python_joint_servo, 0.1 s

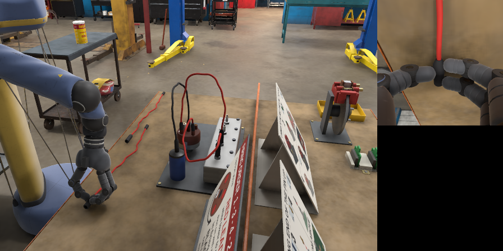R joints -41 56 33 76 -70 -42 92, 180 -1003 20, -23 -28 -93, 77 -64 0, 10, tips 0 -18 159, 15 14 159, -15 14 160. Torso joints 945. Base. Camera 171 -1796 686, 35 80 -48, 91 -41 -1
arm.servo_j([-0.724, 0.982, 0.569, 1.324, -1.230, -0.727, 1.601])
arm.gripper.move(0.010)
arm.move_thumb(0.000, -0.018, 0.159)
arm.move_index(0.015, 0.014, 0.159)
arm.move_middle(-0.015, 0.014, 0.160)
torso.move(0.945)
base.move(0.000, 0.000, 0.000)

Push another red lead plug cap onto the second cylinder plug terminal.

arm.servo_j([-0.695, 1.002, 0.515, 1.385, -1.291, -0.730, 1.729])
arm.gripper.move(0.000)
arm.move_thumb(0.000, -0.005, 0.151)
arm.move_index(0.015, 0.007, 0.156)
arm.move_middle(-0.015, 0.002, 0.154)
